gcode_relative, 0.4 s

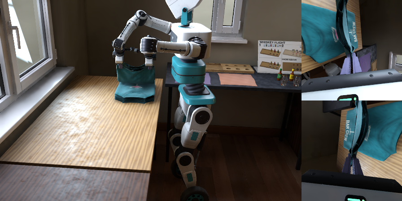R 478 -165 1008, -5 -66 -75, 11 74 -67, 7. L 278 -133 1007, -12 -71 -70, -11 -69 71, 7. Base. Camera 525 1945 1651, -11 -91 -39, -99 12 2

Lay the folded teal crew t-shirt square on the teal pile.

T1 G91 G1 X1.8 Y11.5 Z-14.3 A1.1 B-0.3 C0.1 S5.2
T2 G91 G1 X1.8 Y11.9 Z-14.5 A0.8 B-0.2 C-0.1 S6.3
